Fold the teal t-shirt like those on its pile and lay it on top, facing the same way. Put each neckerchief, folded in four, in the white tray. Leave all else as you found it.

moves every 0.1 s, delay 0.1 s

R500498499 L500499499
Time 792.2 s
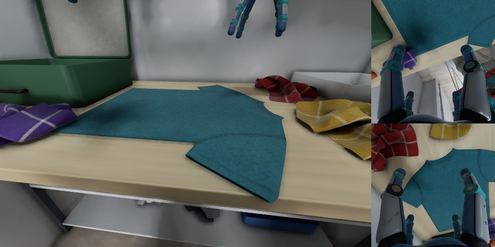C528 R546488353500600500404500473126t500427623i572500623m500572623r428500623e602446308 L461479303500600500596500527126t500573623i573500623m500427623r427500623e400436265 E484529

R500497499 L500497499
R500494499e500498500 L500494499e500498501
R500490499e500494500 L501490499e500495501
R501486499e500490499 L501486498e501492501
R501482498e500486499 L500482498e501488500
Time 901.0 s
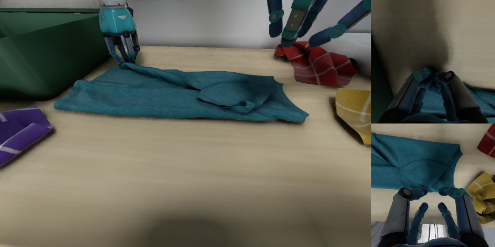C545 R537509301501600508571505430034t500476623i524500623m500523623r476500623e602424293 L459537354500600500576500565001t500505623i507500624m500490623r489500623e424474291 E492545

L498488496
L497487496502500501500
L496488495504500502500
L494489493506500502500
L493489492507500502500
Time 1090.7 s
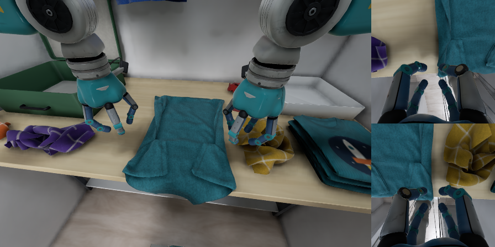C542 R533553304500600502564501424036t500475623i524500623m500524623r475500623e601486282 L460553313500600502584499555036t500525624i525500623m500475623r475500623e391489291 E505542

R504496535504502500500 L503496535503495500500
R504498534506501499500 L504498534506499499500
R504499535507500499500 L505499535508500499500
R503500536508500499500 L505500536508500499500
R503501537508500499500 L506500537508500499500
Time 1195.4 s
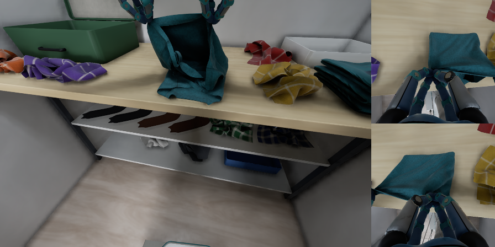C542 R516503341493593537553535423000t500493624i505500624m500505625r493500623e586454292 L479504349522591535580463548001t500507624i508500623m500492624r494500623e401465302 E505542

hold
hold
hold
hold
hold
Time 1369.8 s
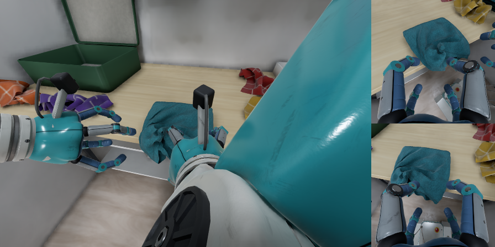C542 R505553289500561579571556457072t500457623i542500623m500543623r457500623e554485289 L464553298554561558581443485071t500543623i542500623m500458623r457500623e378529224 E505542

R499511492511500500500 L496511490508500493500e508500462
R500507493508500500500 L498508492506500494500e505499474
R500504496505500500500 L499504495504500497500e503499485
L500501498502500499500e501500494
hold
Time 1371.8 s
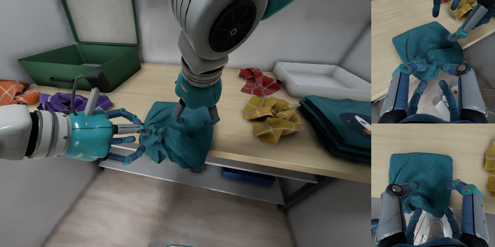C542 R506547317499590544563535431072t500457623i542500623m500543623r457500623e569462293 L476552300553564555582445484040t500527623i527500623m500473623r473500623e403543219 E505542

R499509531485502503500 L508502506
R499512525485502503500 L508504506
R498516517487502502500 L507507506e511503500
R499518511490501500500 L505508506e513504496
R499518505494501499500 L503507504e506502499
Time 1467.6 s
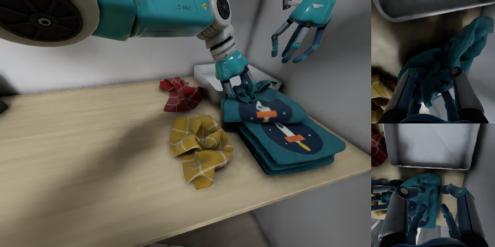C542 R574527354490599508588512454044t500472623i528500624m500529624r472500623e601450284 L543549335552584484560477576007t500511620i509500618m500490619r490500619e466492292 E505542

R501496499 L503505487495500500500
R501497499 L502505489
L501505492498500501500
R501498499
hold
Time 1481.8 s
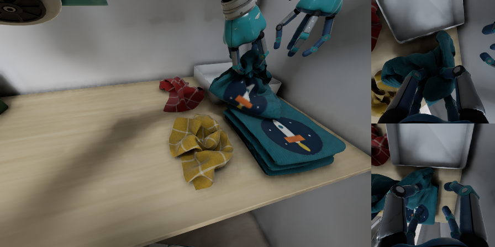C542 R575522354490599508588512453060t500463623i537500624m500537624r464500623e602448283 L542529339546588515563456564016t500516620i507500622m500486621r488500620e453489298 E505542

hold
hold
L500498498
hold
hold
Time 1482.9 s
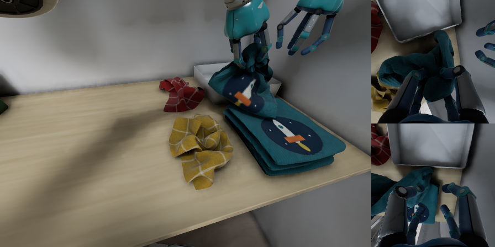C542 R575521353490599508588512454049t500469623i531500624m500531624r468500623e602447283 L542524338546588514564456564016t500516620i507500622m500486621r488500620e453487299 E505542

R498493494t500503500i498500500m500498500r503500500e501492497 L500475493
R498493494t500506498i492500497m500492497r508500498e501491496 L499475493
R497493494t500499501i503500501m500503501r498500501 L499476493
R497494493 L498477491
R498493494 L497476490
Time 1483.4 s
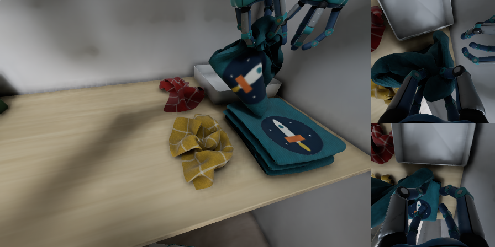C542 R574519350490599508588512454039t500473622i526500622m500526622r474500622e603443281 L542512335546588514564456564016t500516620i507500622m500486621r488500620e452482301 E505542

R498493494 L494477490
R498493494 L493478489
R498494494 L493480488e494497502
R498494494 L493482489
R498495495 L494486491
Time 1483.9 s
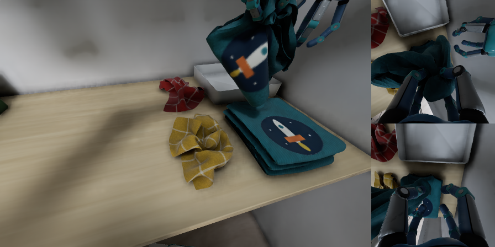C542 R573516348490599508588512453043t500472623i529500623m500528623r472500623e604440279 L539501329546588514564456564016t500516620i507500622m500486621r488500620e449478302 E505542

R499496497 L495489493
hold
hold
hold
B500500501
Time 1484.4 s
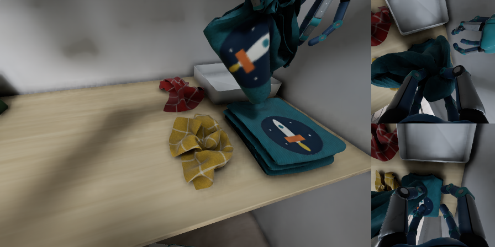C542 R572515347490599508588512454043t500472623i529500623m500528623r472500623e605439279 L537498327546588514564457564016t500516620i507500622m500486621r488500620e447477303 E505542

B500500509
B499500523
R499498499 L498498499 B498500540
R498497499 B497502553
R498498500 B497503561
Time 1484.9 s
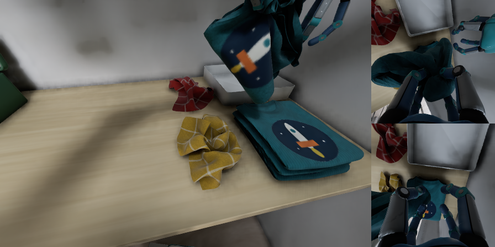C542 R572515347490599508588513454043t500472623i529500623m500528623r472500623e606439277 L537497327546588514564456564016t500516620i507500622m500486621r488500620e449477305 E505542

R499500501500499500500 B497505567
B497507568
L499498499 B498510563
B498513553
B498515539
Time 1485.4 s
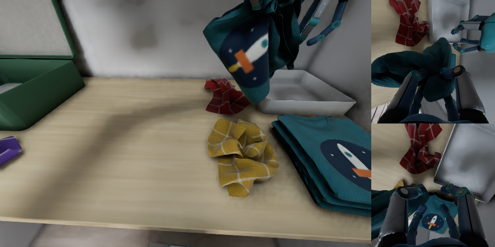C542 R572515347490599508588513454043t500472623i529500623m500528623r472500623e606440277 L537497327546588514564456563016t500516620i507500622m500486621r489500619e449477304 E505542

L501499499 B498517525
R501498497
L501498497
L501498498
R500499499500501500500
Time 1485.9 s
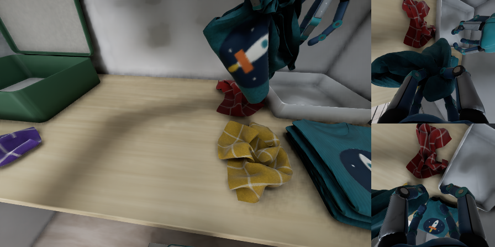C542 R572515347490599508588513454043t500472623i529500623m500528623r472500623e605439279 L537497327546588514564456563016t500516620i507500622m500486621r489500619e447477303 E505542

R500499500
hold
hold
hold
hold
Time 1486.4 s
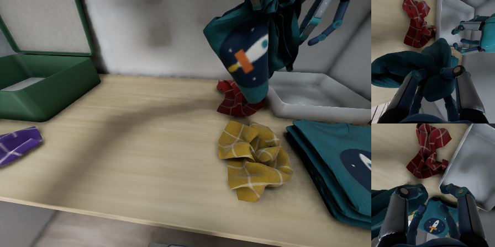C542 R572515347490599508588512454043t500472623i529500623m500528623r472500623e605439279 L537497327546588514564456563016t500516620i507500622m500486621r489500619e447477303 E505542

hold
B500500500
hold
hold
hold
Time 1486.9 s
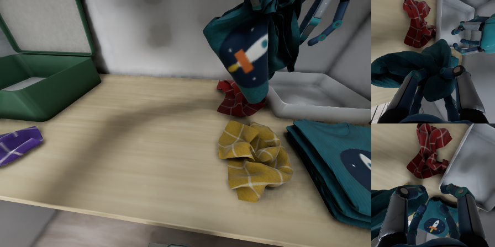C542 R572515347490599508588512454043t500472623i529500623m500528623r472500623e605439279 L537497327546588514564456563016t500516620i507500622m500486621r489500619e447477303 E505542

hold
R501498499
R500498498t500501500i499500500m500499500 L500498498
R498499496500501500500t500505499i493500498m500493498r506500499 L496498496500498501500
R497499495500502500500t500501500i499500500m500499500r500500501 L491498493499495502500
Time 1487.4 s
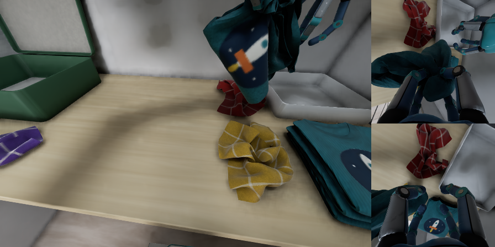C542 R572515347490599508588512453042t500472623i528500623m500528623r472500623e605439279 L537497327546588514564457564016t500516620i507500622m500486621r489500619e447477303 E505542

R495499493501503500500t500504498i494500498m500494498r506500498 L485499491498492502500
R493499491501504500500t500499501i501500501m500502501r499500501 L481499489497491503500
R492499489500504500500t500499501 L478499487497489503500
R492499489500505500500t500498501r498500501 L477500485496488504500
R491499488500505500500 L477501484496488504500
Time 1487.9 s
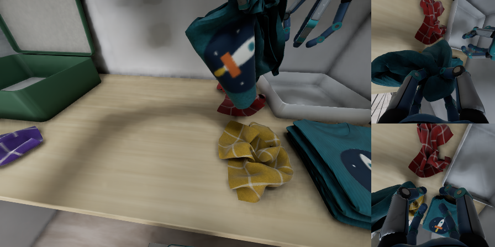C542 R569515342491599509584513448039t500474623i526500623m500526623r474500623e606437277 L527498322538591517554463575016t500516620i507500622m500486621r489500619e441477304 E505542

R491499488500505499500i501500500 L477501485496488504500
R491500489501505499500 L477501485497487504500
R491500489501505500500 L477502485497487505500e488497501
R492499488500505500500 L478502485496488505500e486491502
R492499488500505500500 L479502485496488504500r528500478e485488502
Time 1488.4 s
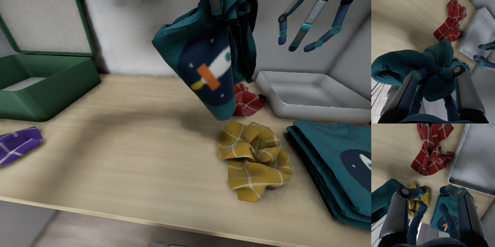C542 R564516337492599511579513440040t500473623i527500623m500527623r473500623e605433276 L514500314527595519538472588016t500516620i507500622m500486621r489500619e434478304 E505542

R491500488500505500500 L479503484496488504500e484485502
R491499489500505500500 L479502484496488503500e483486501
R491500489500504500500 L479503484495487501500e480489500
R490499489501504500500 L479505485495487500500e479490499
R490500489501505499500 L479507485495488501500e482492498
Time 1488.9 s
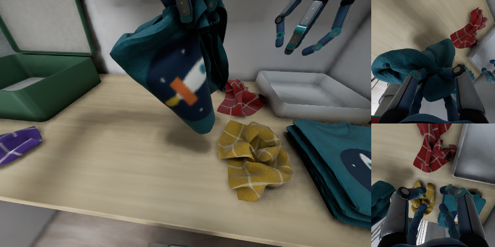C542 R559516331494599512573513433040t500473623i527500623m500527623r473500623e604429275 L502502306518597516517481597016t500516620i507500622m500487621r489500619e424471305 E505542

R492499489500505499500 L480508484495488501500e484499497
R492500488500505500500 L480510483495488500500e482506497
R491500488500505500500 L481511484495488500500
R491500488500505500500 L481511484495487500500
R491498490501505500500e492490500 L481510485495488500500
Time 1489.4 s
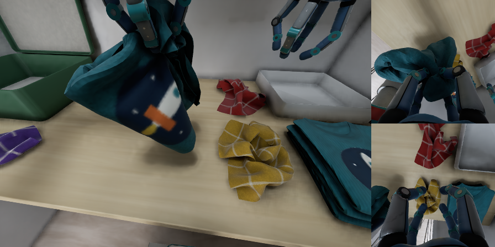C542 R554516325496599513566512426040t500473623i527500623m500527623r473500623e601426274 L491508298514598511495490599016t500516620i507500622m500487621r489500619e414471304 E505542

R492500489500504500500 L483511485495489500500
R493499491500504500500 L485510487496490500500
R495500493 L489509490497492501500
R497499495500502500500 L493505493498495501500
R498499496 L497501496499497500500
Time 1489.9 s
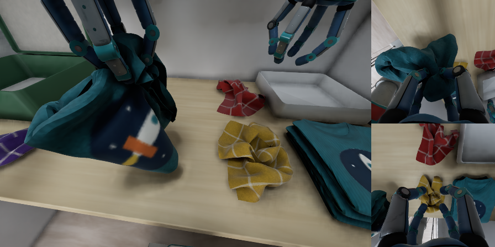C542 R551517321497599513561513422040t500473623i527500623m500527623r473500623e598423274 L483515291513599506477497597015t500516620i507500622m500487621r490500619e407476301 E505542

L499499498
L500499499
hold
hold
hold
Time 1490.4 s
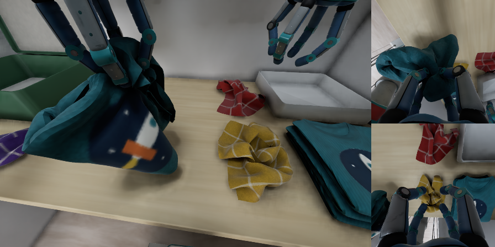C542 R550518320497599513560512421040t500473623i527500623m500527623r473500623e597422274 L482515291513599506475498597015t500516620i507500622m500487621r490500619e406477301 E505542

hold
hold
L499502500499500499500
L497505501498499498500
L495509503498499497500
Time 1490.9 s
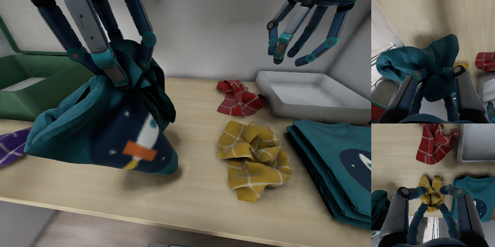C542 R550518320497599513560513421040t500473623i527500623m500527623r473500623e597422274 L482516291514599504475499597015t500516620i507500622m500487621r490500619e405477301 E505542

L494512504497499496500
L494515504496499495500
L492516505497498495500
L491515506497499495500
L491514506496499495500
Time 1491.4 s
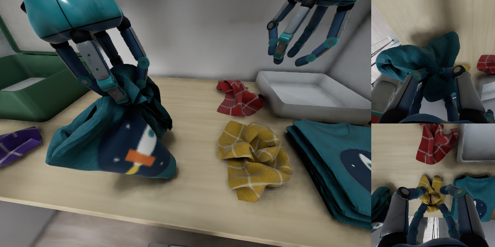C542 R550518320497599513560512421040t500473623i527500623m500527623r473500623e597422274 L479524293522598499474507596015t500516620i507500622m500487621r490500619e397484296 E505542

L490513507496499496500
L489512507497500496500
L488511508497500496500
L487511508497500496500
L487511508497500496500
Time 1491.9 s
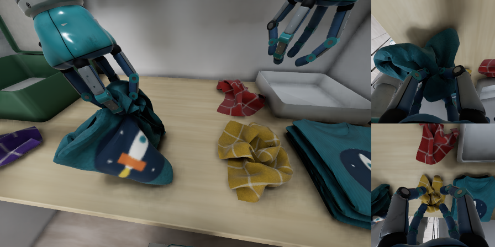C542 R550518320497599513560512421040t500473623i527500623m500527623r473500623e597422274 L473532298529595492475516595015t500516620i507500622m500487621r489500619e388489289 E505542

L487511509497500496500
L486510509497500496500
L486510509497500496500
L486511510497500496500
L486511510497500497500r528500477
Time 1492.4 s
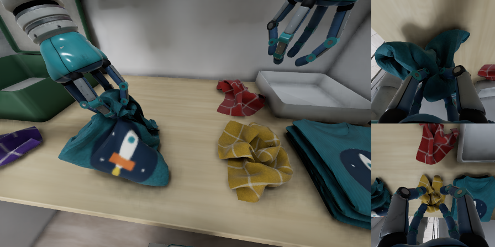C542 R550518320497599513560512421040t500473623i527500623m500527623r473500623e597422274 L466538303536592486477523594015t500516620i507500622m500487621r489500619e380491282 E505542

L487511509497500497500
L488510508498500497500
L488511508498500498500
L487511509498500498500
L487511509498500498500
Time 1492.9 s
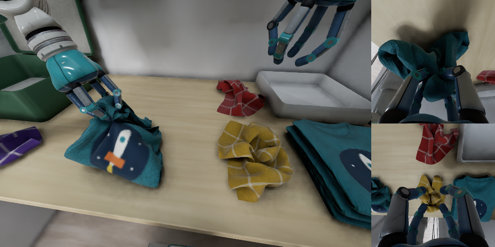C542 R550518320497599513560512421040t500473623i527500623m500527623r473500623e597422274 L459545309541589482479529593015t500515620i507500622m500487621r489500619e377494278 E505542

L488511509498500498500
L488511509498500499500
L488511508498500499500
L488511508498500499500
L488511508499500499500
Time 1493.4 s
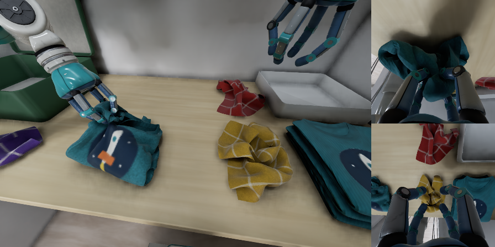C542 R550518320497599513560512421040t500473623i527500623m500527623r473500623e597422274 L452552314543587478480533592015t500515620i507500622m500487621r489500619e377496276 E505542

L488510507499500499500
L490509506
L492507504
L495505502
L497502501
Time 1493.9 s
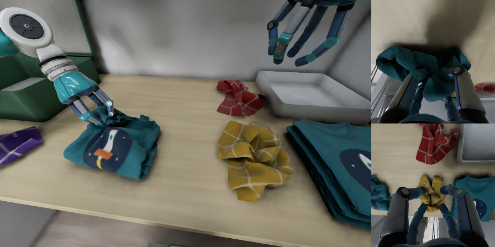C542 R550518320497599513560512421040t500473623i527500623m500527623r473500623e597422274 L447557318544587477480535592015t500515620i506500622m500487621r489500619e377498276 E505542

hold
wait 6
Lt500480487
Lt500486491i473500477m500525481r521500484
Lt500506501i500500496m500500497r497500499
Lt500526503i532500502m500474502r471500504
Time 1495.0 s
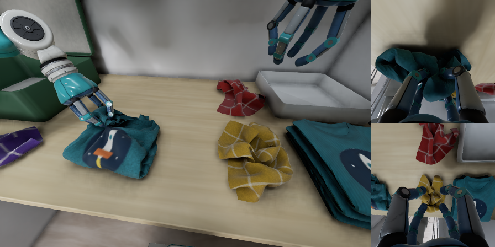C542 R550518320497599513560512421040t500473623i527500623m500527623r473500623e597422274 L447558318544587477480535592016t500516620i507500622m500487621r489500620e377498276 E505542

Lt500530503i539500502m500467502r464500504
Lt500527501i540500501m500467501r466500502
Lt500511500i520500499m500483500r483500500
Lt500502500i507500499m500494499r495500499
hold
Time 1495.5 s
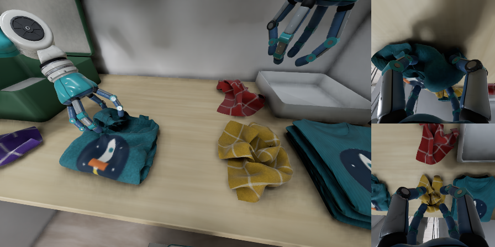C542 R550518320497599513560512421040t500473623i527500623m500527623r473500623e597422274 L447558318544587477480535592082t500548623i547500623m500452623r453500623e377498276 E505542

Lt500498500i497500500m500503500r503500500
Lt500494500i490500500m500509500r509500500
Lt500495500i492500500r508500500
Lt500496500m500506500
Lt500496500i496500500m500504500r503500500
Lr502500500
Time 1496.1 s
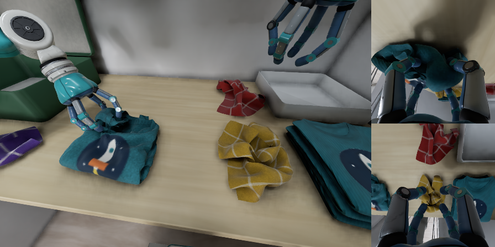C542 R550518320497599513560512421040t500473623i527500623m500527623r473500623e597422274 L447558318544587477480535592068t500542623i539500623m500461623r461500623e377498276 E505542

hold
Lt500498500i498500500m500502500r502500500
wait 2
Lt500499500
Lt500499500i499500500r501500500
L499497500
R496499498501499500500 L497493501t500499500m500501500
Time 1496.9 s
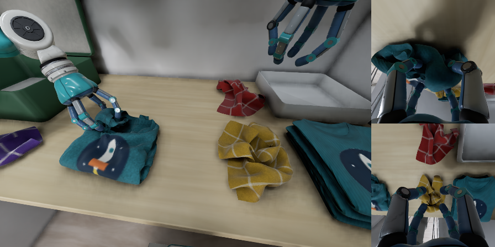C542 R550518320497599513560512421040t500473623i527500623m500527623r473500623e597422274 L447558318544587477480535592061t500538623i536500623m500463623r463500623e377498276 E505542

R490499496 L495488502
R485498495501498500500 L492482503r501500500
R481498494501497500500 L489478505501501500500t500496499i495500499m500505499r506500499
R478500492501497500500 L490479504503503501500t500486496i481500494m500519494r519500494
R476500492501497500500 L492482503505506501500t500498500i497500500m500503500r503500500
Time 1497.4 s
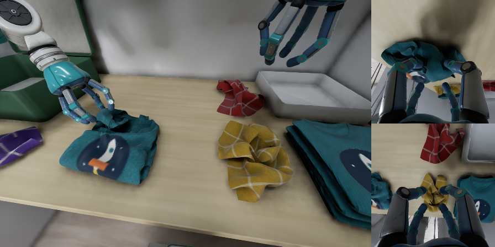C542 R544517319496599515563514423040t500473623i527500623m500527623r473500623e593422275 L443551320544587477481534592058t500536623i534500623m500465623r465500623e375494276 E505542

R475500493501496501500 L493484503507509502500t500489498i485500496m500515496r515500496
R475500493502496501500 L494486502510511503500t500503502i507500503m500493503r493500503
R476501493502497500500 L495487501511512503500m500494502
R476500494501497500500e479497503 L496488501511513503500
R475500494501497501500 L495490501511513503500
